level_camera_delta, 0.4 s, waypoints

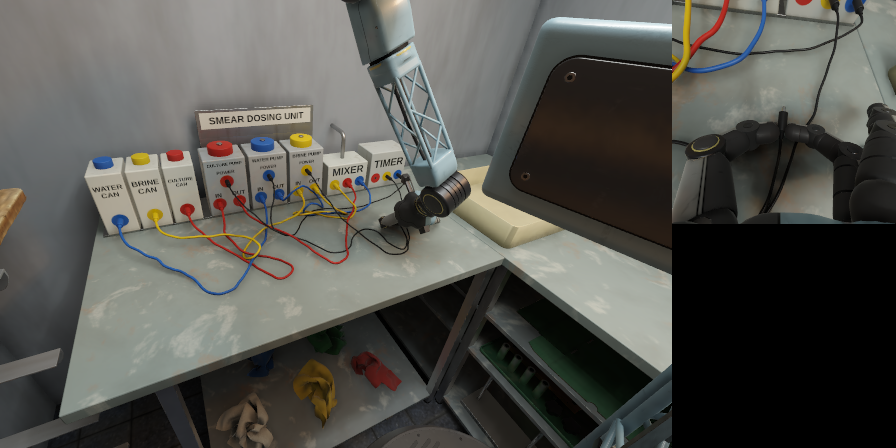R 228 524 802, -14 73 67, 94 -13 33, 6, tips 0 -18 157, 30 112 167, 0 11 160, -30 121 160. Camera 1332, 4 56 83, 100 -7 0

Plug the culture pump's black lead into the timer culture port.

R500504500500500500502t500500499i500502498m500501500r500500501
